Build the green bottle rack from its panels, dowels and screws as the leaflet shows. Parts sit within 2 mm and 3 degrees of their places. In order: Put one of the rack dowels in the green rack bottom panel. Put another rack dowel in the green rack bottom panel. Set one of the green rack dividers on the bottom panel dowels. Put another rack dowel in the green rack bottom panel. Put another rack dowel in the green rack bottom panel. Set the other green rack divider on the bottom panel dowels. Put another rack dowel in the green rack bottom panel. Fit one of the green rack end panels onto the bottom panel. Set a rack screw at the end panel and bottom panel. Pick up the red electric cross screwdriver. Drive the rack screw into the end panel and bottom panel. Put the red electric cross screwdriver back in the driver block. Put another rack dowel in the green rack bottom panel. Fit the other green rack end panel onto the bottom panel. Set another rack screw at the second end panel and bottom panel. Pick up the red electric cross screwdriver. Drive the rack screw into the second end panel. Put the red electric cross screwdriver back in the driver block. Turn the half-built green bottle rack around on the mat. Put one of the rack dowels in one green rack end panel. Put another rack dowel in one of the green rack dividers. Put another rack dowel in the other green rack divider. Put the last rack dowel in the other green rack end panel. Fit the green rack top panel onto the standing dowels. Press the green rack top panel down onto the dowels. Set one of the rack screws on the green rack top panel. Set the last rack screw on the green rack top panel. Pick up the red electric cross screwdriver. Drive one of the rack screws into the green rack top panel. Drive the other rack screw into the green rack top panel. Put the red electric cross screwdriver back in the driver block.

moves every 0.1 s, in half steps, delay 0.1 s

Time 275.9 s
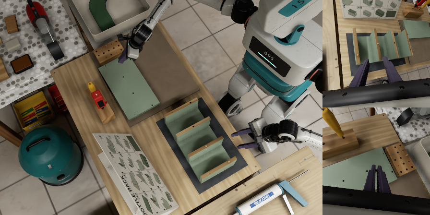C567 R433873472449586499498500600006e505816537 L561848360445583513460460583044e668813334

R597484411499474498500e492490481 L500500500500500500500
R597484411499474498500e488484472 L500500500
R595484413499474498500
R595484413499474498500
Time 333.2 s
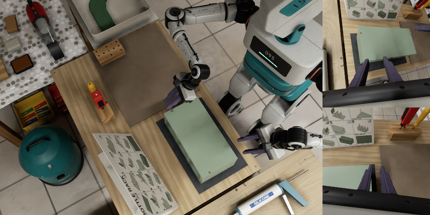C567 R486864411446583485471499596022e499814490 L566848354444582514460459582045e676811337

R411522600500518500500
R410522598500516500500
R409522600501516502500e510504585
R409522600501518502500
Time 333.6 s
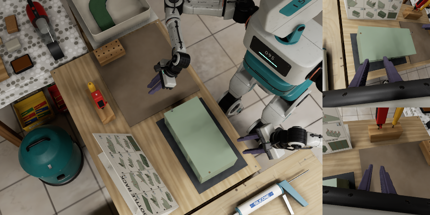C567 R466868432445583491483500599022e498817511 L566848354444582514460459582045e676811337

R411520600501518502500
R411522600501516502500
R413522599500516500497
R413520599500516500500
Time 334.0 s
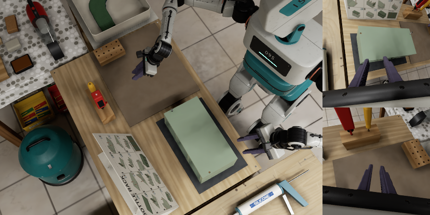C567 R446873454444583498496499600022e502818527 L566848354444582514460459582045e676811337

R410520598501516502500
R410520598499518502500
R413522599499518502500e508500519
R413522599501516502500e502498506
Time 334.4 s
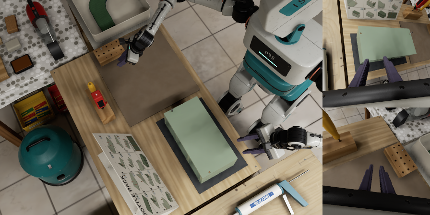C567 R426878476444583505509500600019e505820535 L566848354444582514460459582045e676811337

R412520597501516502500
R415520592501516502500
R421518586501514502500
R442512563501510502500
